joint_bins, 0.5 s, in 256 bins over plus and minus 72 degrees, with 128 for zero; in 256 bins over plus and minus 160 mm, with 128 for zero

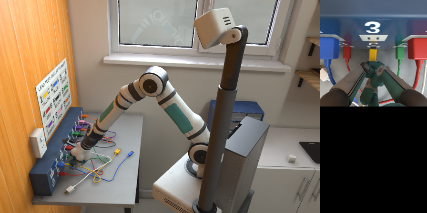R joints -22 34 109 -116 -10 -113, 638 271 35, 43 33 -84, -17 -88 -44, 14, tips 0 24 109, -23 9 81, 7 10 144, 4 -8 128, -12 -4 144. Torso joints 672. Base. Camera -285 824 944, 51 -71 -48, -80 -60 5

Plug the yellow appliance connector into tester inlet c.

128 128 128 128 128 128 32 128 128 128 128 128 128 120 118 117 128 128 128 139 132 118 128 128 128 128
